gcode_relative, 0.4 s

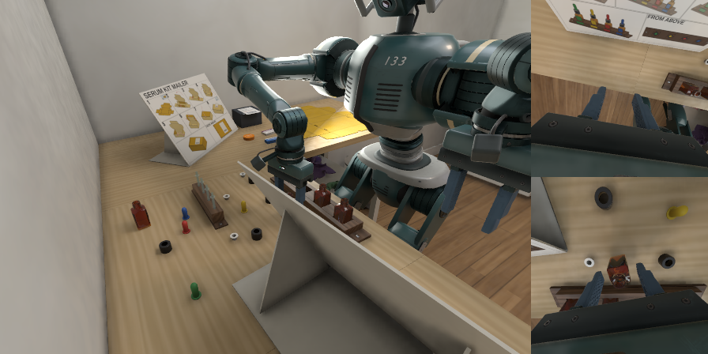R 386 21 53, 0 0 -100, 21 -98 0, 58. L 292 362 194, 1 0 -100, 0 -100 0, 47. Base. Camera 708 501 454, -41 -77 -49, -87 49 -4

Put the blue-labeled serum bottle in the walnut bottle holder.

T1 G91 G1 X0.0 Y-0.2 Z-10.6
